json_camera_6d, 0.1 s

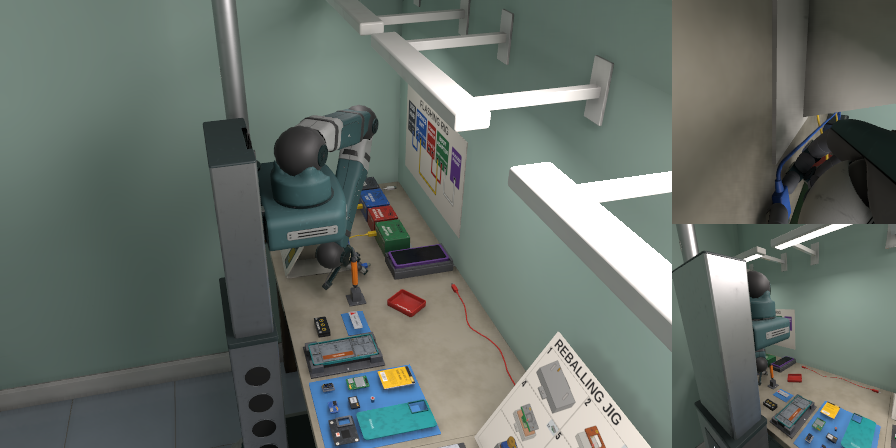R 84 127 1887, 71 43 56, -35 -48 81, 6, tips 18 31 106, 19 60 108, 6 45 63. Base. Camera 1095, -3 -85 -52
{"arm": {"position": [0.084, 0.127, 1.887], "rotation": [-0.614, 0.766, 0.191, -0.345, -0.479, 0.807], "gripper": 0.006, "thumb": [0.018, 0.031, 0.106], "index": [0.019, 0.060, 0.108], "middle": [0.006, 0.045, 0.063]}, "base": [0.000, 0.000, 0.000]}

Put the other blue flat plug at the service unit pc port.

{"arm": {"position": [0.083, 0.128, 1.887], "rotation": [-0.616, 0.764, 0.192, -0.345, -0.481, 0.806], "gripper": 0.008, "thumb": [0.018, 0.029, 0.106], "index": [0.018, 0.062, 0.108], "middle": [0.006, 0.045, 0.063]}, "base": [0.000, 0.000, 0.000]}
